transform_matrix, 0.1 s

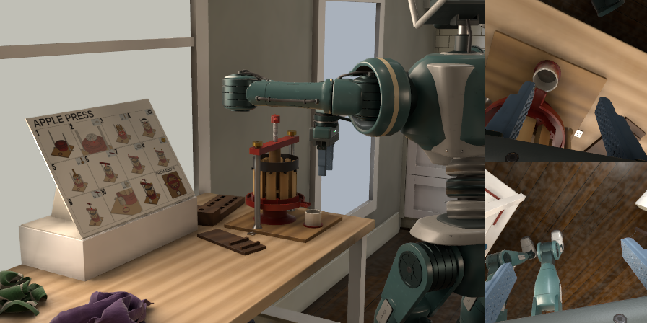R 370 -295 276, 1 1 -100, 0 -100 -1, 110. L 327 201 189, 0 0 -100, -77 64 0, 64. Base. Camera -1296 1006 601, 92 -32 -21, -33 -94 0
right matrix: 1.000 0.000 0.007 0.370 0.000 -1.000 0.007 -0.295 0.007 -0.007 -1.000 0.276; gripper: 0.110
left matrix: -0.641 -0.768 -0.003 0.327 -0.768 0.641 0.000 0.201 0.002 0.002 -1.000 0.189; gripper: 0.064
base: 0.000 0.000 0.000

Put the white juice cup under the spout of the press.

right matrix: 1.000 0.000 0.006 0.370 0.000 -1.000 0.007 -0.295 0.006 -0.007 -1.000 0.275
left matrix: -0.641 -0.768 -0.008 0.323 -0.768 0.641 0.000 0.202 0.005 0.006 -1.000 0.203
